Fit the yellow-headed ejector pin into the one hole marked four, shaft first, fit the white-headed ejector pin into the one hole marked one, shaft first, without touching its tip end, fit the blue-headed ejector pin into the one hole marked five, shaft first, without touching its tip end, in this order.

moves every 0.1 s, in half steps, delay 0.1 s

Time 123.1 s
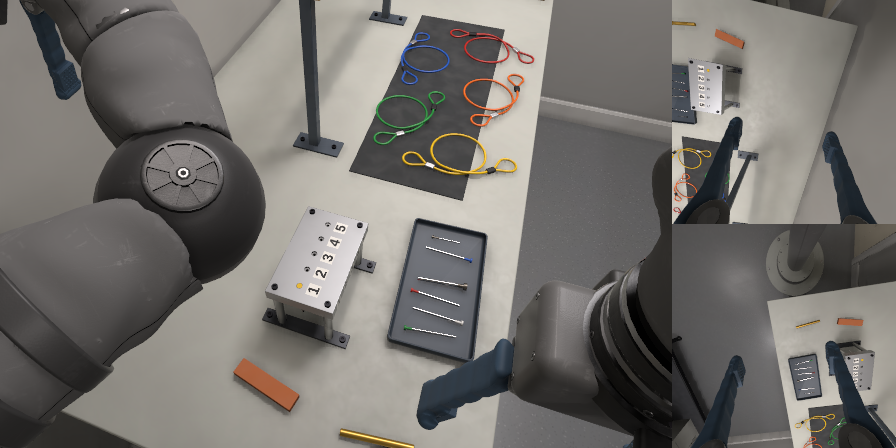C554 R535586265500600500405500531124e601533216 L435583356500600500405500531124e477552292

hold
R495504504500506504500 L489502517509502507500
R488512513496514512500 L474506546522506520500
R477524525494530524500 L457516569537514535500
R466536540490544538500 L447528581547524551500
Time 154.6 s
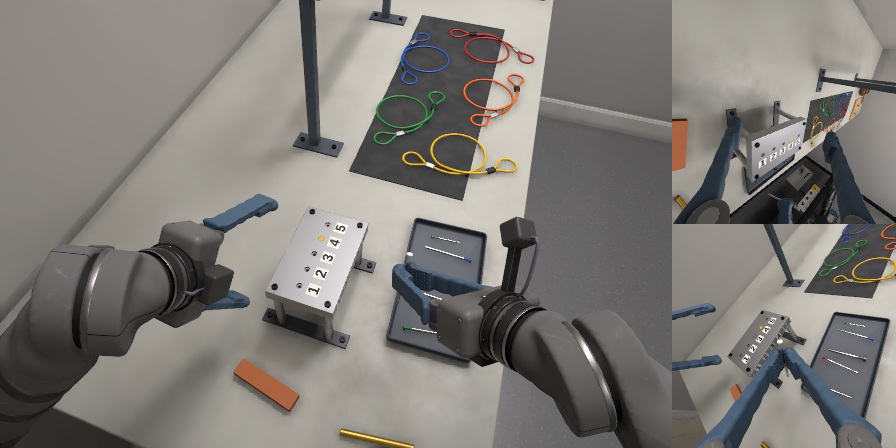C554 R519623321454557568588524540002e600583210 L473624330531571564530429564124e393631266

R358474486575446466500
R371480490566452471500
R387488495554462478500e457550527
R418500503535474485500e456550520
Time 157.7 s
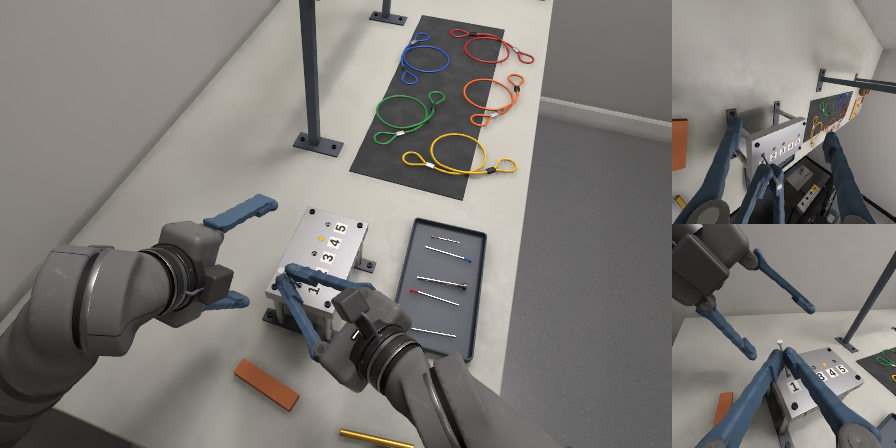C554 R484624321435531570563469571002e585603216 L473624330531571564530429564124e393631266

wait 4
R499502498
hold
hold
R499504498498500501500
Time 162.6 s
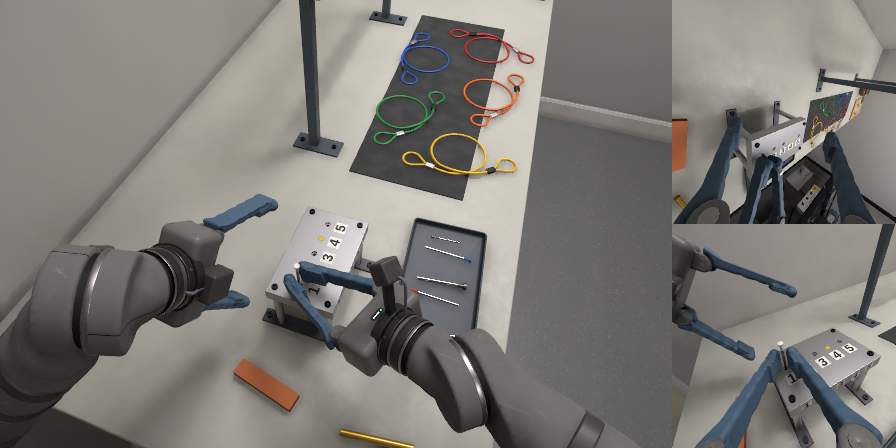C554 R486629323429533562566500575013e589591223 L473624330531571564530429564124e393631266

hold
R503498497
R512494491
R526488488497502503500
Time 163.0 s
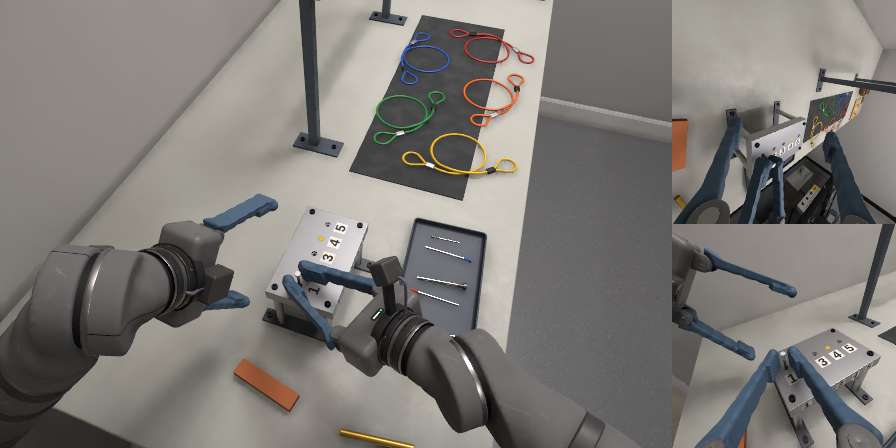C554 R487629323429533562566500575013e589591222 L473624330531571564530429564124e393631266

R546484492489508506500
R567484509475518513500
R592490534456530525500e524466489
R608496560442538532500
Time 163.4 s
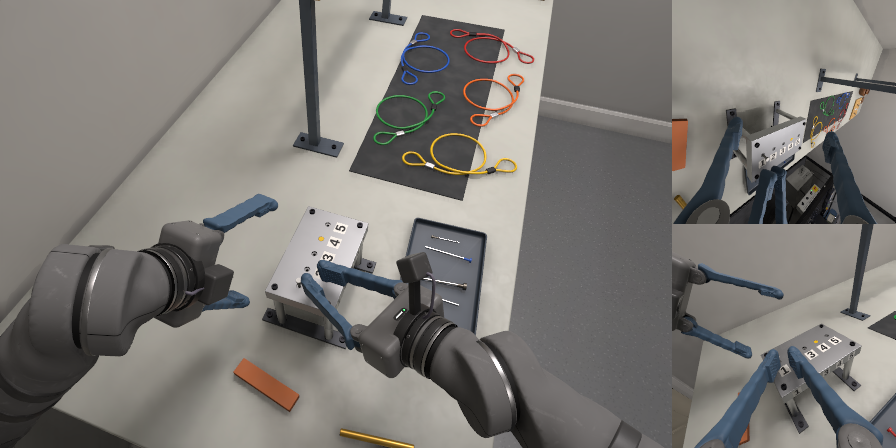C554 R494626323431535564570509571013e592589219 L473624330531571564530429564124e393631266

R618500576435544537500
R617502578432548540500
R614506577432554540500
R608512573435560539500
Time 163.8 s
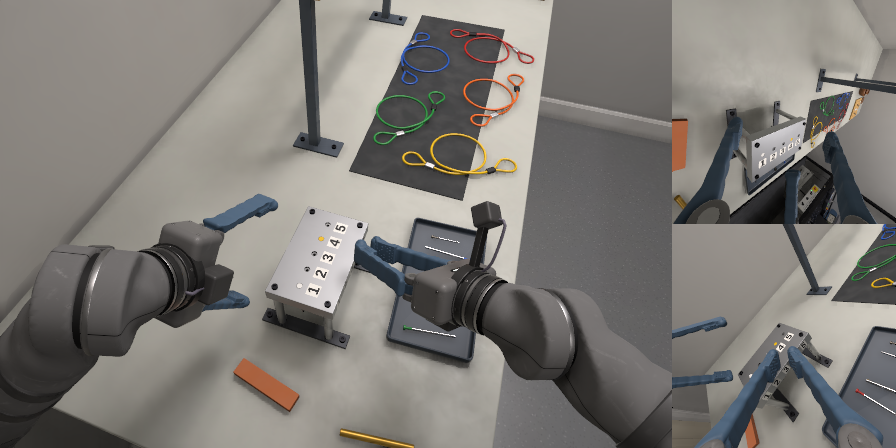C554 R513627335439545565578546542013e594584220 L473624330531571564530429564124e393631266

R602516567439566537500
R591524560443572536500
R582528555446578533500
R574534549448584532500
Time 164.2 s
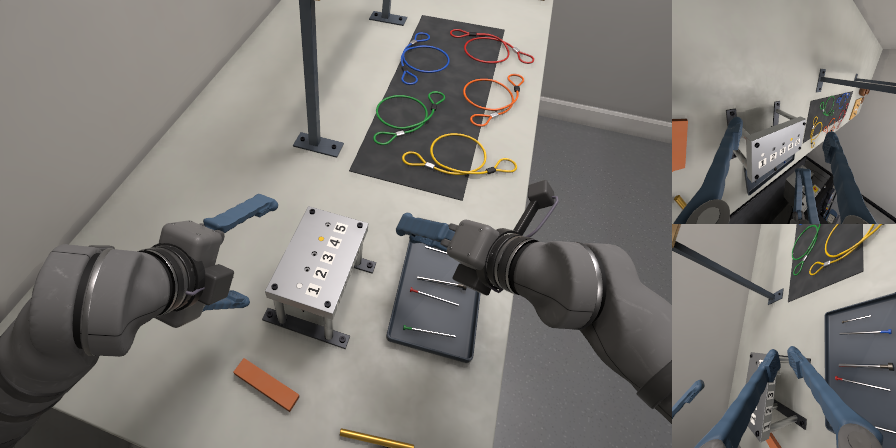C554 R528630345452557567572569494013e593579225 L473624330530571564530429564124e393631266

R565540542452590531500
R561544537453594528500
R557546532454598526500
R554546531453600524500
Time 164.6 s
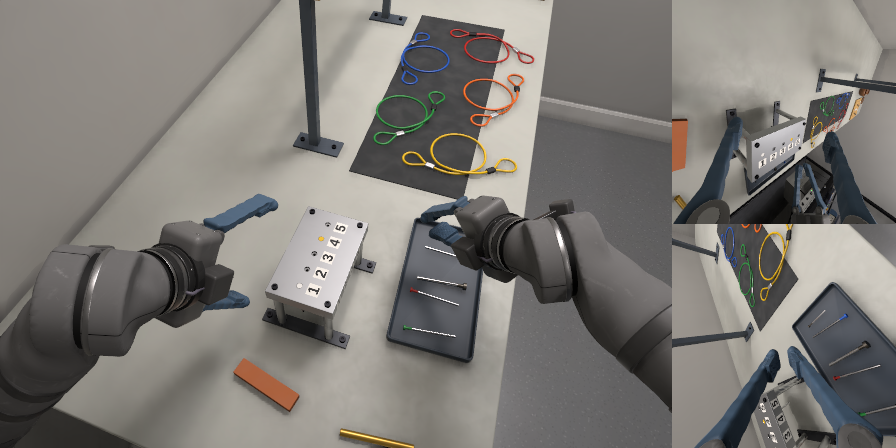C554 R539636352474569567545570445013e588576231 L473624330530571564530429564124e393631266

R553546529455600523500e425486573
R548546527457596522500
R545546524459590522500
R537546518464576518500
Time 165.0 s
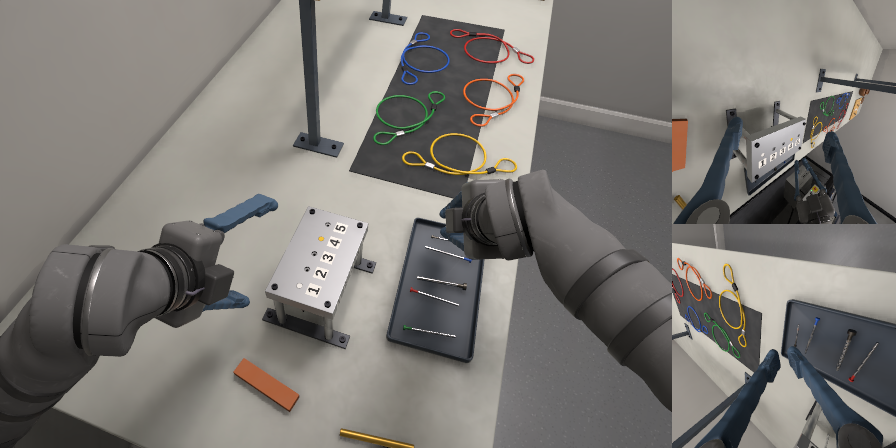C554 R547644357497583555497555417013e577575242 L473624330530571564530429564124e393631266

R526544512473558512500
R515540507481538507500
R505538502
R503532501
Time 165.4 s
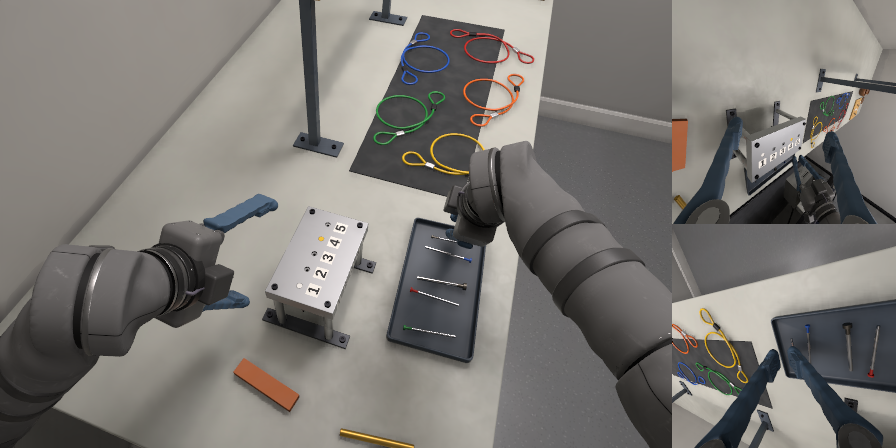C554 R552650359506591541467541415013e563574251 L473624330530571564530429564124e393631266

R500524500
R500514500
R500508500500500500500
hold
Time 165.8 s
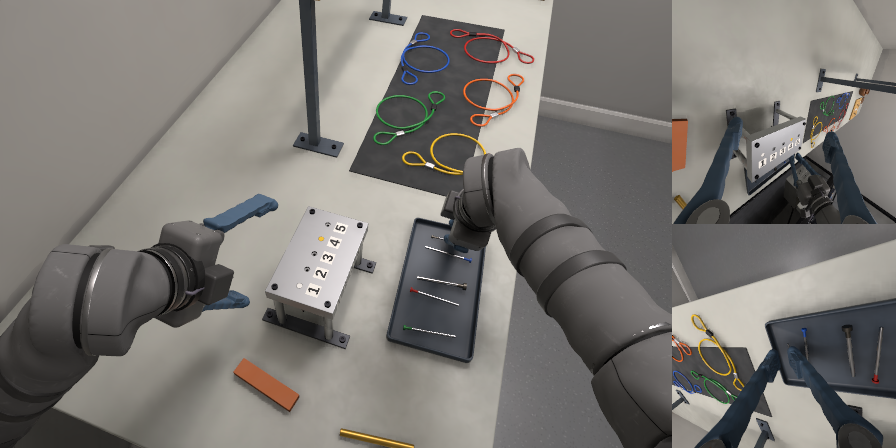C554 R552654359507591540465540415013e559576252 L473624330531571564530429564124e393631266

hold
hold
R498504501
R500510500
R500518500
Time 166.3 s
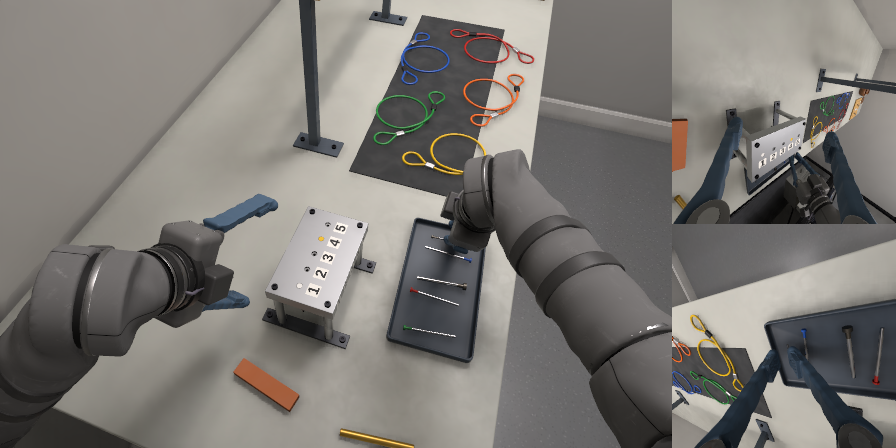C554 R552655359507591540465540415013e558577252 L473624330531571564530429564124e393631266

R500522500
R499520496
R498516490
R498508477
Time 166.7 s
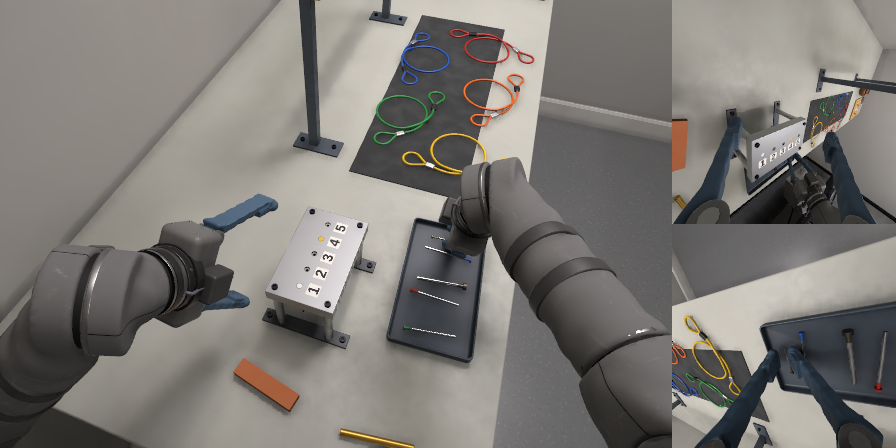C554 R552658359506591540465540415013e557578252 L473624330531571564530429564124e393631266

R497504463
R495504451
R494504445
R494504443
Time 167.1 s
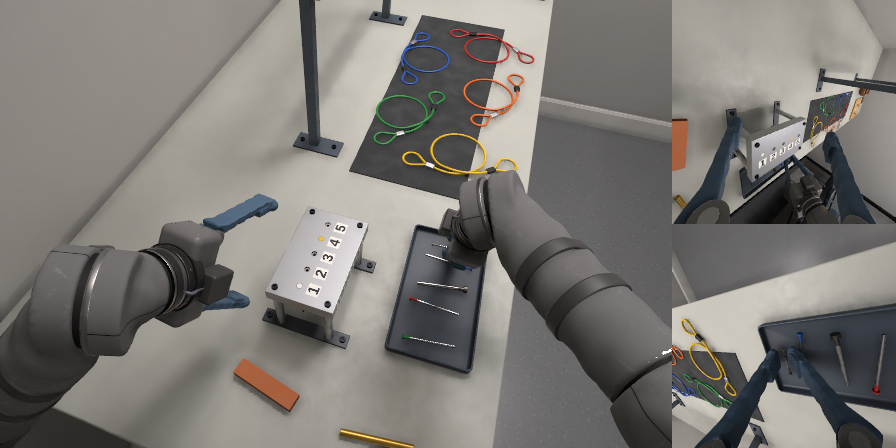C554 R551658354507591541465540415013e564579249 L473624330531571564530429564124e393631266

R494504443
R494504445
R495504451
R496498465
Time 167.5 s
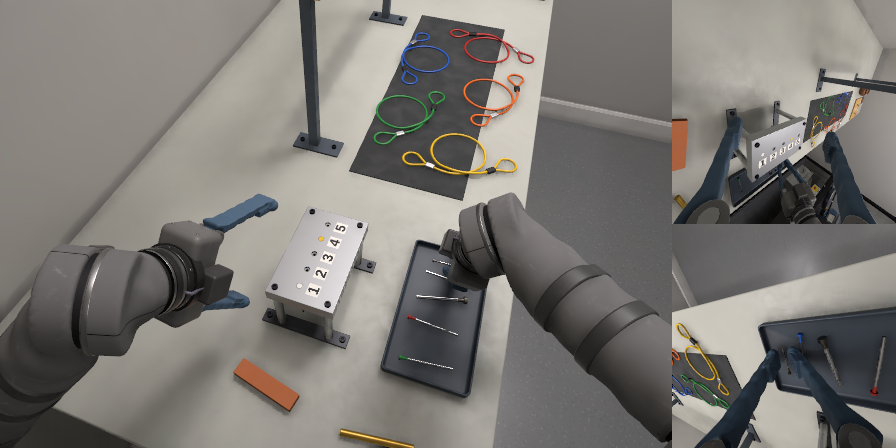C554 R550658346507591541465541415013e574579243 L473624330531571564530429564124e393631266

R499492479
R500484489494500502500
R506478493490500502500
R510482486478500504500
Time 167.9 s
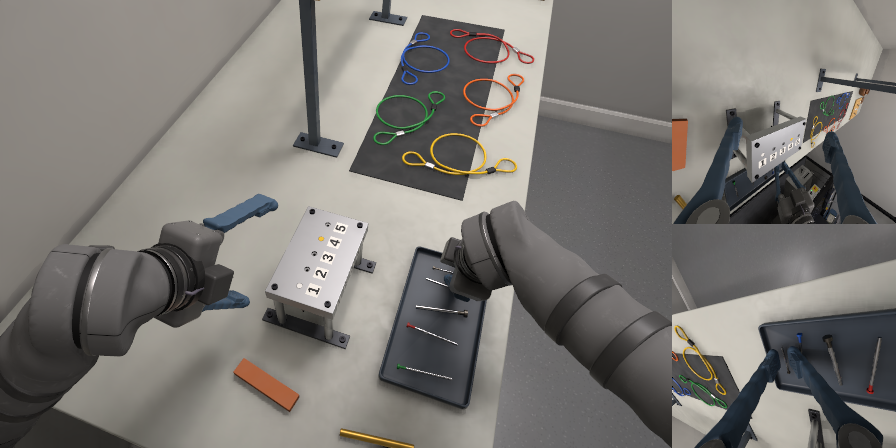C554 R550657341506592539465539415013e577578241 L473624330531571564530429564124e393631266

R513490478466500506500
R517496470456500508500
R518500468452500509500
R516500468454500508500
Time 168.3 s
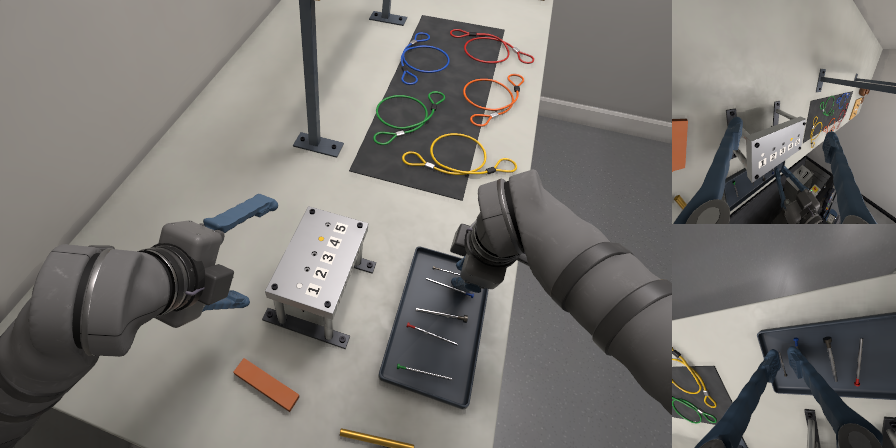C554 R552655338504597522464522409013e574574244 L473624330530571564530429564124e393631266

R513500472460500508500
R508502480474500505500
R505502490485500501500
hold
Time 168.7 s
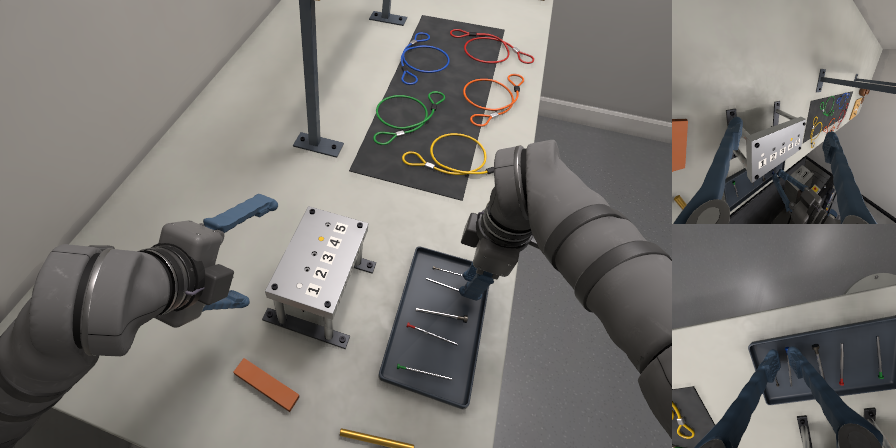C554 R555656334499600502464502407013e564571251 L473624330530571564530429564124e393631266

R500502500
hold
hold
hold
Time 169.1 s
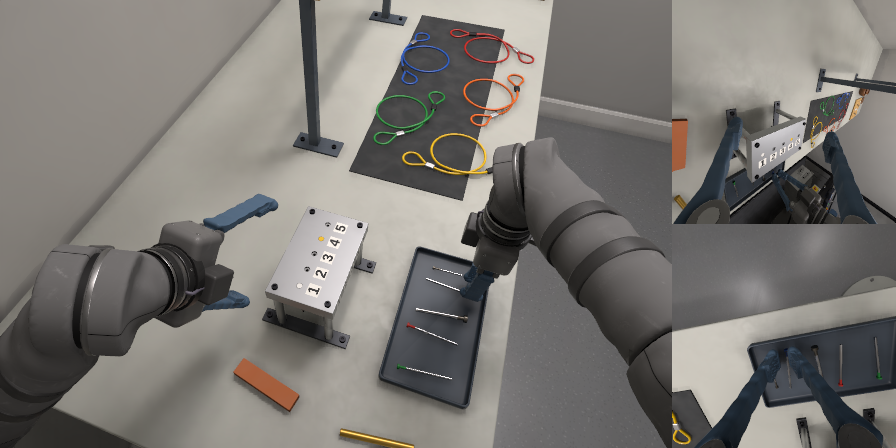C554 R555656334500600500464500407013e561571252 L473624330531571564530429564124e393631266

R499502498500500500497
R499504498500502500500
R499506496498506501500
R499510496498508501500
R497512497498508501500
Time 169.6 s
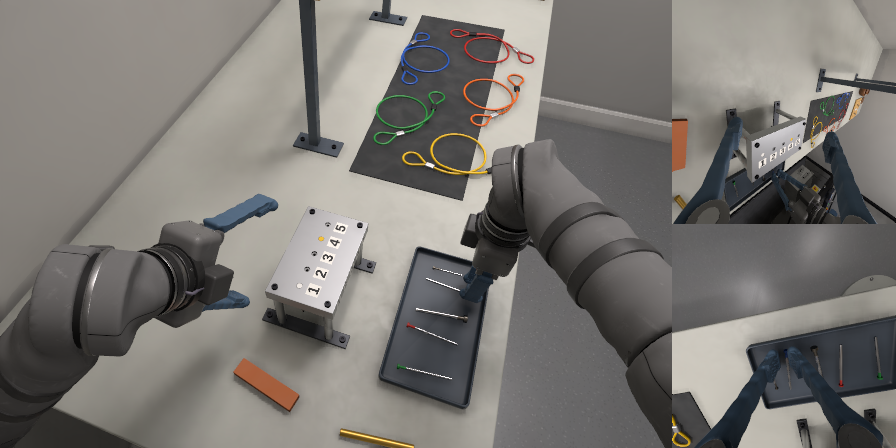C554 R555657333500600500462500407011e561571252 L473624330531571564530429564124e393631266

R499514496500506500500
R499514496500504500500
R499514498
R500514500
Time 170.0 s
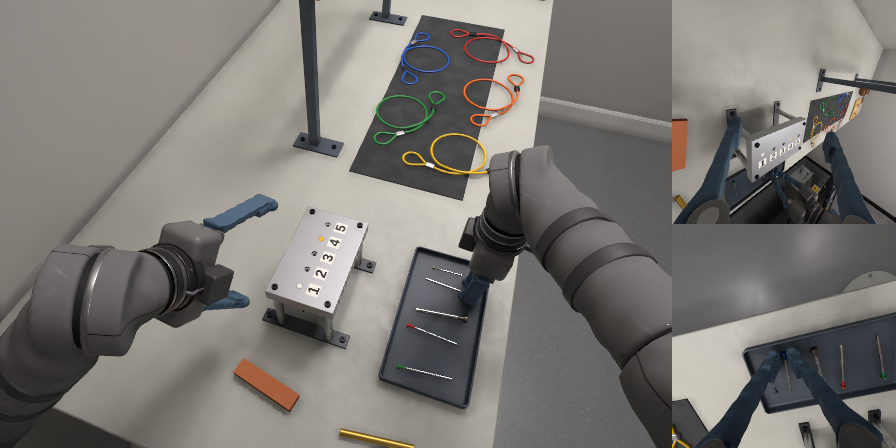C554 R554659333500600500459500409010e561573252 L473624330531571564530429564124e393631266

R498514501
R500516500
R500500500
hold
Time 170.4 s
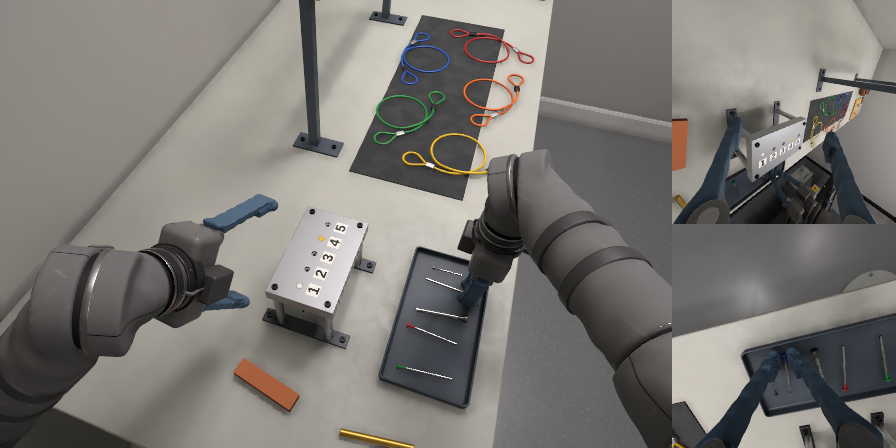C554 R554660333500600500459500409010e560574252 L473623330531571564530429564124e393631266

hold
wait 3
R499508496
R499516492500500500496
R499518492
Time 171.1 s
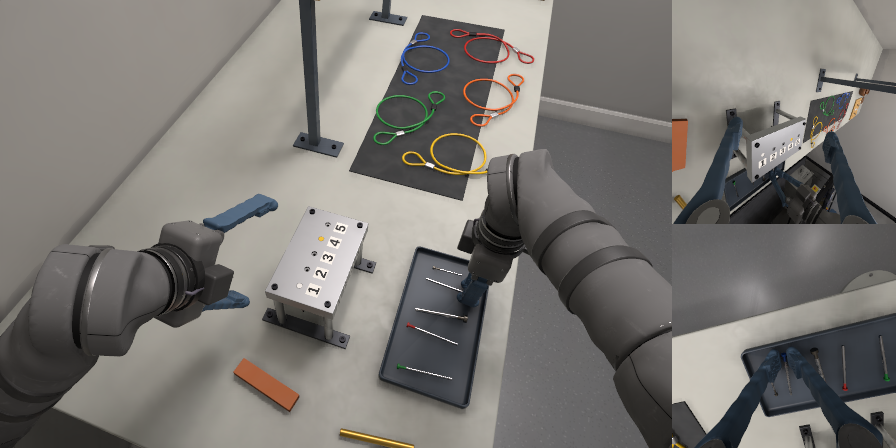C554 R554660333500600500459500409010e560574252 L473624330531571564530429564124e393631266

hold
hold
hold
hold
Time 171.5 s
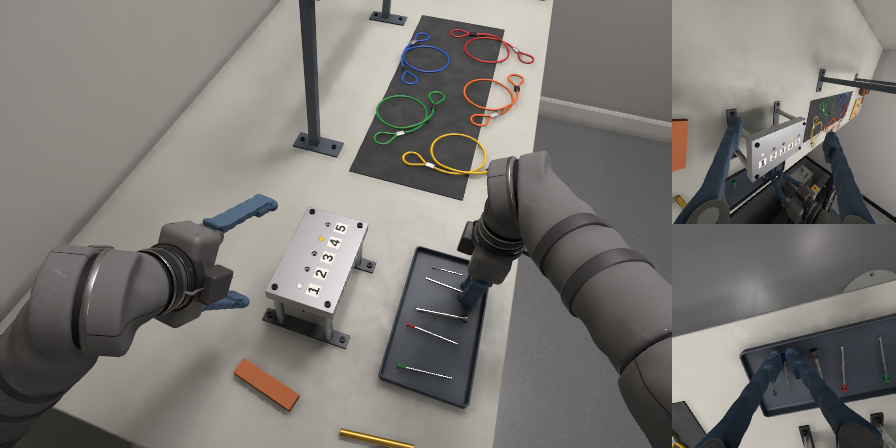C554 R554660332500600500459500409006e561574252 L473623330531571564530429564124e393631266

hold
R500514496
R499512496
R499508498
R500506500
R500502500
R501498502
